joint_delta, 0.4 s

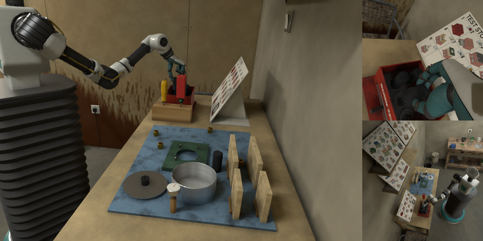R joints 49 -8 76 -13 -86 9, 656 -182 166, 0 0 -100, 99 -14 0, 25, tips 15 26 124, 24 66 125, 6 66 125, -10 43 56, -22 42 51. Torso joints 349. Base. Camera -200 -1223 505, 60 69 -40, 76 -65 3

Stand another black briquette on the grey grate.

R488512498535515475485t500510498i499495499m500495498r500499500l500500500 B500500500
